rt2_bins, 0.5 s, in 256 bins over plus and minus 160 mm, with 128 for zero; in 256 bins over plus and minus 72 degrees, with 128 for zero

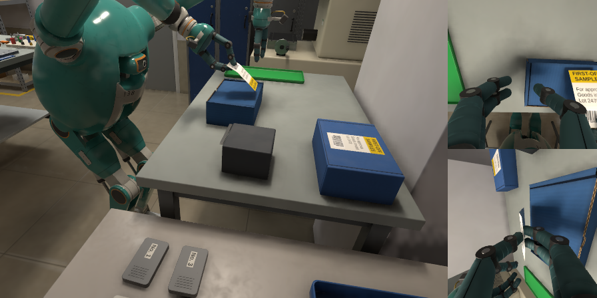R 529 -32 1020, 82 10 -56, -56 -6 -83, 0, tips 0 -6 145, 12 7 147, -12 8 146. L 576 120 1017, 0 2 -100, 10 -99 -2, 36, tips 0 27 146, 12 -26 147, -12 -26 147. Base. Camera 793 -833 1246, -27 80 -54, 94 34 3

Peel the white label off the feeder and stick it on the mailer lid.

0 125 143 128 128 128 128 255 128 128 128 128 128 128 128 128 128 128 128 128 128 128 128 183 128 128 128 128 128 128 128 128 128 128 128 128
